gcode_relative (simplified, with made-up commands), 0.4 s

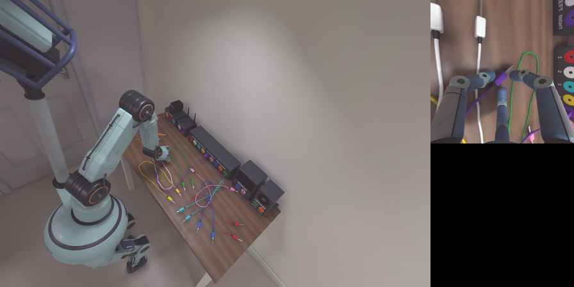R 435 160 828, 53 27 -80, 74 -61 28, 29, tips 0 -22 147, 20 12 146, -20 11 147. Base. Camera -31 -554 1889, 56 41 -72, 72 -67 18

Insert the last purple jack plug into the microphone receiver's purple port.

G91 G1 X0.8 Y0.7 Z-7.0 A0.0 B0.0 C0.0 S27.9
M100 (thumb) 0.0 2.5 0.6
M100 (index) -2.4 -1.5 0.0
M100 (middle) 2.8 -1.3 -0.2
